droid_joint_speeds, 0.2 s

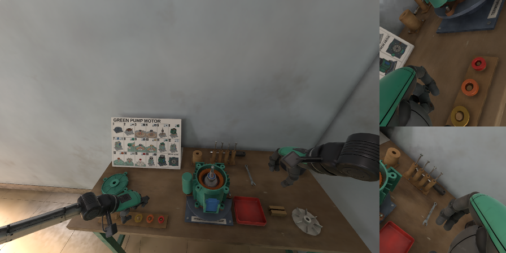R joints 47 82 -50 137 55 -66 51, 400 -238 318, 1 -1 -100, 99 13 0, 39, tips 15 20 124, 24 74 126, 6 73 125, -10 40 66, -21 39 59. L joints 5 71 -47 109 55 -22 -1, 353 265 53, 1 -1 -100, -79 61 -1, 30, tips 16 -16 107, 16 -78 107, 6 -43 74, -10 -40 66, -21 -39 60. Torso joints 374. Base. Camera 98 10 691, 82 9 -57, 11 -99 0

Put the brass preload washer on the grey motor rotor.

[0.00, -0.01, 0.00, -0.01, 0.00, 0.00, 0.00, 0.59, 0.000, 0.000, 0.000, 0.000, 0.000, 0.000, 0.000, 0.000, 0.000, 0.000, 0.000, 0.000, 0.000, 0.000, 0.000, -0.01, -0.16, -0.07, -0.19, -0.04, 0.08, -0.10, 0.69, 0.000, 0.000, 0.000, 0.000, 0.000, 0.000, 0.000, 0.000, 0.000, 0.000, 0.000, 0.000, 0.000, 0.000, 0.000, 0.000, 0.000, 0.000, 0.00]
